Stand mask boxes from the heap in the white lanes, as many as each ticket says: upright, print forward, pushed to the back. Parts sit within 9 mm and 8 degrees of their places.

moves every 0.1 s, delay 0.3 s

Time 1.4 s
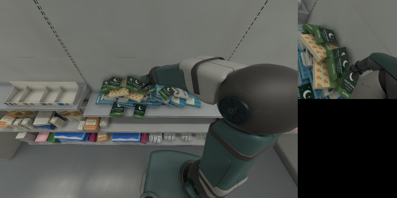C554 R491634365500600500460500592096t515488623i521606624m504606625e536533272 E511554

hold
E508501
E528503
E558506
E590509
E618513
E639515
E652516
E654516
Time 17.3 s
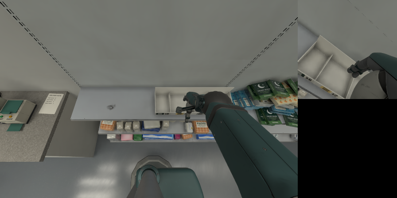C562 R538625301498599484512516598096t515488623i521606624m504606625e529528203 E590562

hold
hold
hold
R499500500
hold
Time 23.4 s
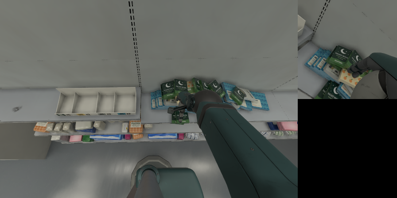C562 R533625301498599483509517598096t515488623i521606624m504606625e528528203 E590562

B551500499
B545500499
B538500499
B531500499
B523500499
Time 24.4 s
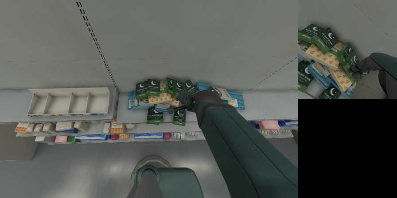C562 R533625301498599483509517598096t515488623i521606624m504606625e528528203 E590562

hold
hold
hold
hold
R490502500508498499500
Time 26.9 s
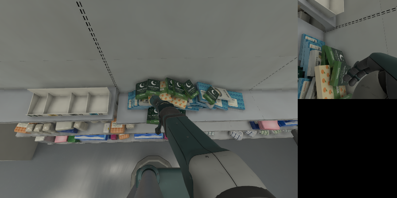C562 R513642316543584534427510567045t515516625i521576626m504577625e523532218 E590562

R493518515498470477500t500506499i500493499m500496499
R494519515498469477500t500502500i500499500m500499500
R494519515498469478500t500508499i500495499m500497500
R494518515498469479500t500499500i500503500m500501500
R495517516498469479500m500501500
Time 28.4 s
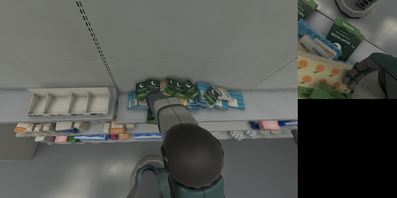C562 R504669343509550586475585454036t515522624i521572625m504572625e515555251 E590562

hold
hold
R501500500
hold
R501500500
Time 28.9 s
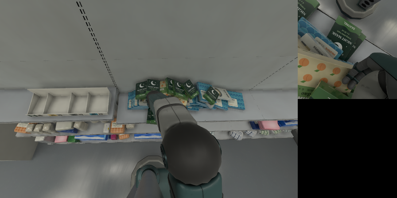C562 R504669343509550586474585454036t515522624i521572625m504572625e515555251 E590562

hold
R501500500
hold
R501500505501498499500
R502501515503495498500
R502502521503495497500m500501501
R502501521
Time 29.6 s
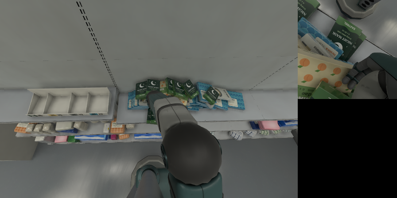C562 R504669344509549587475585454036t515522624i521572625m504572625e515556252 E590562

R502501515
R501501507
hold
R501500500
hold
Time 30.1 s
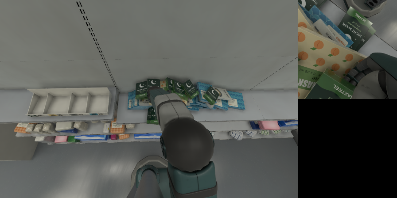C562 R505670353506547588480587455036t515521624i521572625m504572626e515560255 E590562

R501501502
R502501504
R502501505m500502499
hold
hold
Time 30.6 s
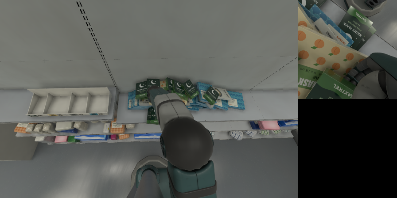C562 R505670353506547588480587455036t515521624i521572625m504572626e515561256 E590562

hold
Rt500504500i500496500
Rm500502501
Rt500504500i500496500
Rt500504500i500501500m500502501
Ri500501500
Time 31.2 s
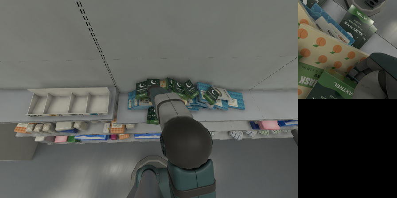C562 R505670354506547588480587455033t515523624i521570625m504572624e515561256 E590562

Rt500503500
Rt500503500
Rt500503500
Rt500503500
Rt500503500
hold
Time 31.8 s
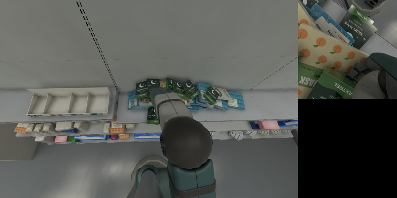C562 R505670354506547588480587455027t516530624i521570625m504572625e515561256 E590562

Rt499503500
Rt499501500
Rt501507498i500494499m500497500
Rt502516494i500487497m500494498
Rt503523490i499483495m500492497
R501498499t502519493i499486496m500494498
R502484496t502520492i499486496
R503467491501501500500t502518493i500487496
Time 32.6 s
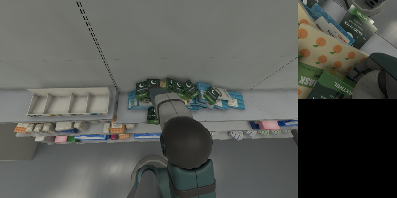C562 R505670354506547588480587455019t516535624i521568625m504570625e515561256 E590562

R502452485500502501500t501513495i500490497m501497499
R501446480499505502500t502513495i500490497m501496499
R500449479496515507500t502516494i499488497
R499459479493526512500t502519492i499487496m500495498
R498469482491532514500t502520492i499486496m500494498
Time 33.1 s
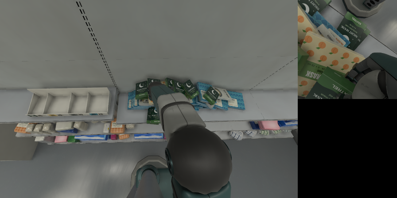C562 R506652348508547588476587456017t515536623i521567625m504569624e517549245 E590562

R498476484491535514500t502521492i500485496m500493498
R499482487491536513500
R499486489491536512500
R499489490491536511500
R499491491492536510500
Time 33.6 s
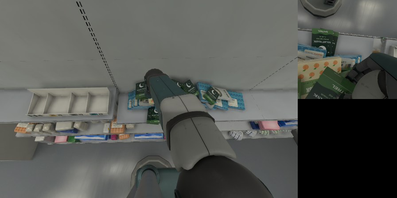C562 R507637338537563568439572468017t515536623i521567625m504568624e517543237 E590562

R500492492492537509500
R501493493492537508500
R502493493492537507500
R502493492493537506500
R502493492493537505500
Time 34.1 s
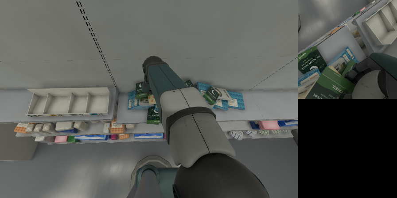C562 R507632331557580518418555514017t515536623i522567625m504568624e517544239 E590562

R502494491493538505500
R503496490494538504500
R504497489494538503500
R505498487494538502500
R505499486494537502500
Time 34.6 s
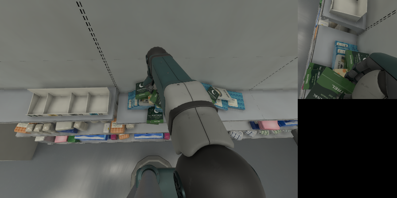C562 R508629325544585470439552559017t515536623i522567625m504568624e519546241 E590562

R504500486494536501500
R504500487495532500500
R502500492497519500500t503521491
hold
R500499500500501500500
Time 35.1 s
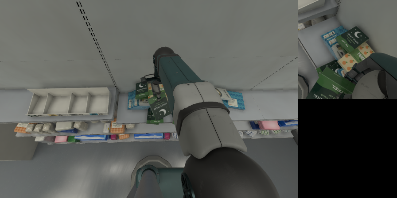C562 R509629317510581442486559580017t515536623i522567625m504568624e521544240 E590562

hold
hold
R500500499 B498500500
B494500500
B489500500
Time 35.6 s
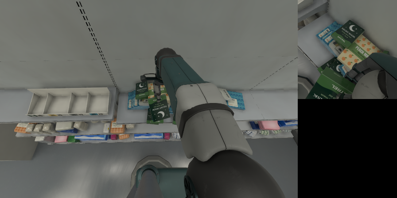C562 R509628316507580441491560580017t516536623i522567625m504568624e521544239 E590562

B484500500
B479500500
B475500501
B470500501
B466500501
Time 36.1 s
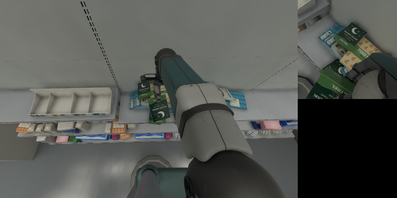C562 R509629316507580441491559580017t516536623i522567625m504568624e521544239 E590562

B462500501
B459500501
B455500501
B451500501
B447500501
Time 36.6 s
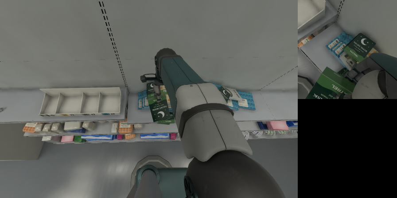C562 R509629316507580441491559580017t516536623i522567625m504568624e523544239 E590562

B444500501
B441500501
B439500501
B436500502
Rt504521491i499485495 B434500502
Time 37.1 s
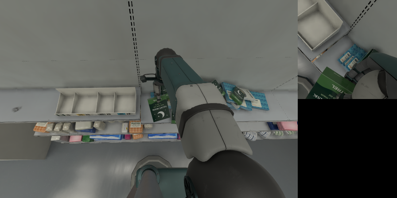C562 R509629316507580441491559580017t516536623i522567625m504568624e521544239 E590562

B432500502
B430500501
B428500501
B427500501
B426500502
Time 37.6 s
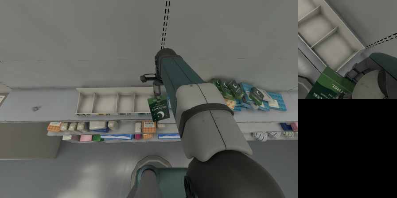C562 R509629316507580441491559580016t517536623i521567625m504568624e521544239 E590562

B425500502
B425500502
B424500502
B425500502
B426500501
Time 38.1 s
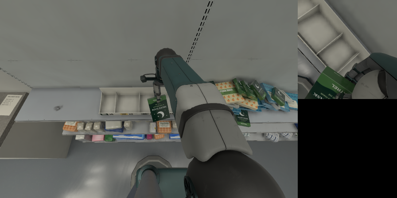C562 R509629316507580441491559580016t517536623i521567625m504568624e521544239 E590562

B427500501
B427500502
B429500502
B430500502
Rt502521491 B432500501
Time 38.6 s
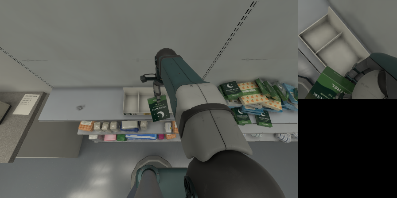C562 R509629316507580441491559580016t517536623i521567625m504568624e521544239 E590562

B434500501
B437500501
B440500501
B443500501
B445500502
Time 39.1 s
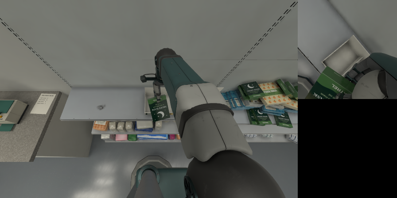C562 R509629316507580441491559580016t516536623i521567625m504568624e521544239 E590562

B448500502
B452500501
B456500501
B460500501
B464500501
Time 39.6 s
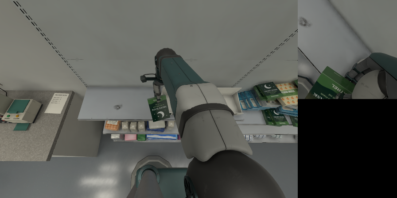C562 R509629316507580441491560580016t516536623i521567625m504568624e522544239 E590562

B468500500
B472500500
B476500500
B481500501
B486500500
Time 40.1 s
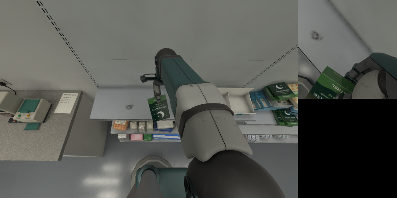C562 R509629316507580441491560580016t516536623i521567625m504568624e523544239 E590562

B490500500
B495500500
hold
Rt501520491m500495498
hold
